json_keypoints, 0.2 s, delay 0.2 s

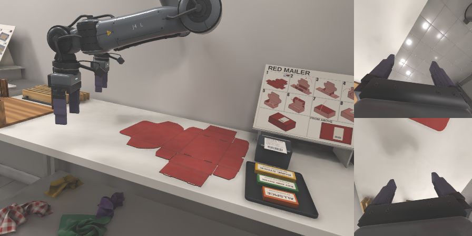R 187 -209 163, 0 0 -100, 0 100 0, 94. L 187 207 163, 0 0 -100, 0 100 0, 94. Base. Camera -59 880 398, -10 -95 -31, -99 7 11
{"right": {"points": [186.6, -209.1, 282.8, 186.8, -265.8, 162.6, 187.2, -151.8, 162.9]}, "left": {"points": [186.9, 207.0, 282.6, 186.9, 264.1, 162.7, 186.8, 150.1, 162.5]}, "base": [0.0, 0.0, 0.000]}

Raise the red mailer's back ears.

{"right": {"points": [186.7, -208.2, 282.6, 187.0, -265.0, 162.5, 187.4, -151.0, 162.7]}, "left": {"points": [187.0, 207.9, 282.9, 187.0, 264.9, 162.9, 187.0, 150.9, 162.9]}, "base": [-70.8, 9.5, -0.248]}
